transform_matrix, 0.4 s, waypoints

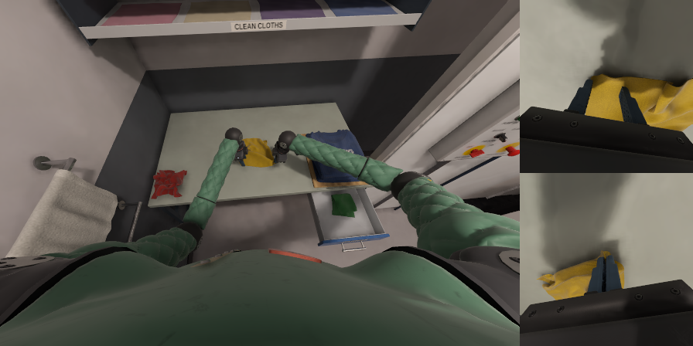R 727 -97 838, 13 18 -97, -99 -6 -14, 3. L 740 95 815, -1 -16 -99, 100 -9 0, 45. Base. Head 0 58. Camera 132 -2 1665, 52 0 -85, 0 -100 0
right matrix: 0.083 -0.988 0.128 0.727 -0.981 -0.059 0.182 -0.097 -0.173 -0.141 -0.975 0.838; gripper: 0.003
left matrix: 0.093 0.996 -0.013 0.740 0.983 -0.094 -0.158 0.095 -0.158 0.001 -0.987 0.815; gripper: 0.045
base: 0.000 0.000 0.000
head: -0.002 1.013

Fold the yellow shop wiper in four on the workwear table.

right matrix: 0.084 -0.988 0.128 0.727 -0.981 -0.060 0.182 -0.097 -0.172 -0.141 -0.975 0.838; gripper: 0.000
left matrix: 0.093 0.996 -0.015 0.742 0.983 -0.094 -0.155 0.095 -0.156 0.000 -0.988 0.811; gripper: 0.033
head: -0.003 1.010
